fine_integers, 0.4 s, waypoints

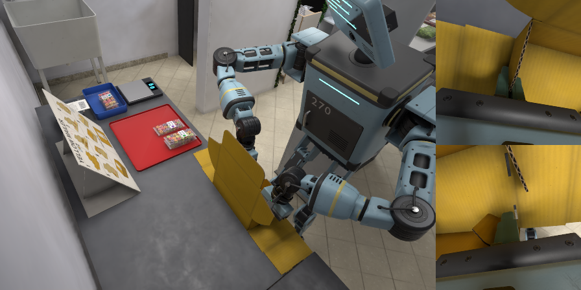R 448 -88 891, 10 13 -99, -1 -99 -13, 0. L 514 125 878, 35 -2 -94, -4 -100 0, 3. Base. Camera 972 370 1734, -45 -53 -72, -81 58 9
44799,-8802,89056,-30035,324,-1532,0,51393,12519,87789,30800,-593,5624,282,0,0,0

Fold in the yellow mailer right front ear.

42213,-15668,89605,-29963,242,-3747,5,51355,12735,86695,30857,-413,5464,0,-8,33,-1
